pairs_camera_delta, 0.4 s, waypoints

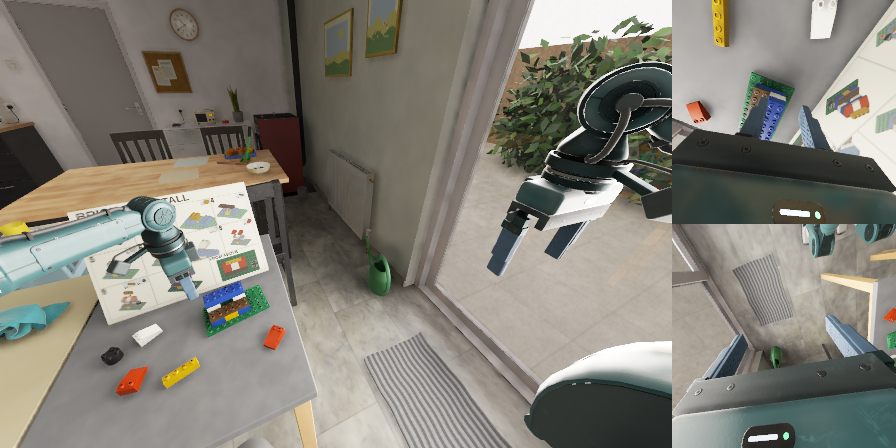R 291 50 339, 0 84 54, -95 16 -25, 110. L -358 156 546, 0 84 54, -68 -40 62, 44. Base. Camera 540, 0 -84 -54

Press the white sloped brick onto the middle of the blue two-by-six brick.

R: position x=+0 y=+0 z=+0 | L: position x=-115 y=+81 z=-19 rotation rx=-0.2 ry=-13.5 rz=-9.0 grip=+3 | base forward=+0 left=+0 turn_left=+0.0
